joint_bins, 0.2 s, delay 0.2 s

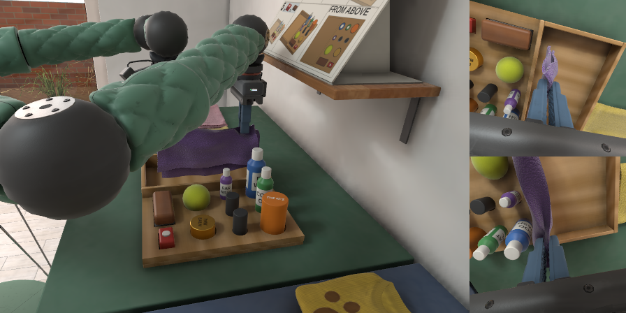R joints 96 42 -85 98 -85 98 -123, 807 -184 178, 0 0 -100, 0 100 0, 6. L joints 98 12 -85 103 98 -94 92, 633 -182 179, 0 0 -100, -1 100 0, 5. Torso joints 522. Base. Camera 587 -893 460, 24 86 -44, 97 -25 4

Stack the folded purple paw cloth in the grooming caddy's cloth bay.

124 129 127 130 124 124 128 5 124 128 125 129 124 131 129 0 128 128 128 128
